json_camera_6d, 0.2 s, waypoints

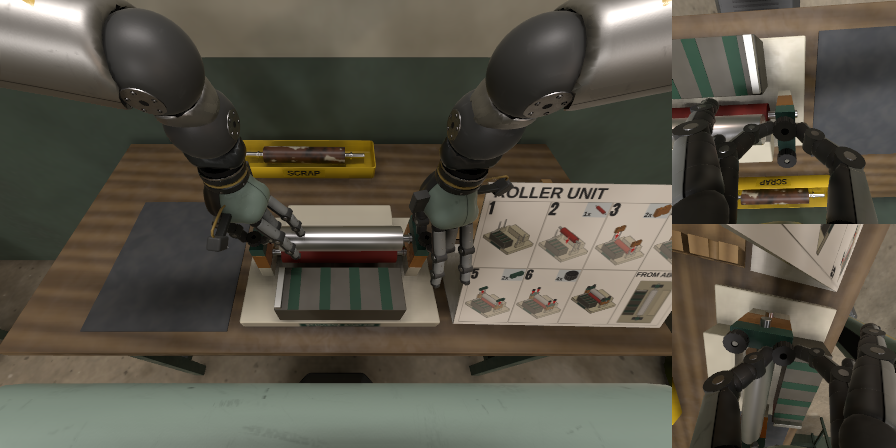R 164 25 492, 0 58 82, 27 79 -55, 20, tips 0 -20 144, 23 89 140, 0 17 146, -23 78 145. L -146 23 493, 0 58 82, -99 -11 8, 20, tips 0 20 144, 23 -79 145, 0 -17 145, -23 -78 144. Base. Head 0 55. Camera 558, 0 -57 -82
{"right": {"position": [0.164, 0.025, 0.492], "rotation": [0.962, -0.224, 0.156, 0.273, 0.786, -0.554], "gripper": 0.020, "thumb": [0.000, -0.020, 0.144], "index": [0.023, 0.089, 0.140], "middle": [0.000, 0.017, 0.146], "ring": [-0.023, 0.078, 0.145]}, "left": {"position": [-0.146, 0.023, 0.493], "rotation": [-0.132, 0.811, -0.570, -0.991, -0.107, 0.077], "gripper": 0.020, "thumb": [0.000, 0.020, 0.144], "index": [0.023, -0.079, 0.145], "middle": [0.000, -0.017, 0.145], "ring": [-0.023, -0.078, 0.144]}, "base": [0.000, 0.000, 0.000], "head": [0.000, 0.959]}

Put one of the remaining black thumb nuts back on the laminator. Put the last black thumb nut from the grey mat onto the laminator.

{"right": {"position": [0.163, 0.027, 0.496], "rotation": [0.965, -0.214, 0.155, 0.264, 0.792, -0.551], "gripper": 0.005, "thumb": [0.000, 0.000, 0.136], "index": [0.023, 0.089, 0.140], "middle": [0.000, -0.011, 0.131], "ring": [-0.023, 0.078, 0.145]}, "left": {"position": [-0.146, 0.026, 0.497], "rotation": [-0.142, 0.812, -0.567, -0.990, -0.119, 0.077], "gripper": 0.005, "thumb": [0.000, 0.001, 0.136], "index": [0.023, -0.081, 0.144], "middle": [0.000, 0.010, 0.132], "ring": [-0.023, -0.079, 0.144]}, "base": [0.000, 0.001, 0.000], "head": [0.005, 0.960]}
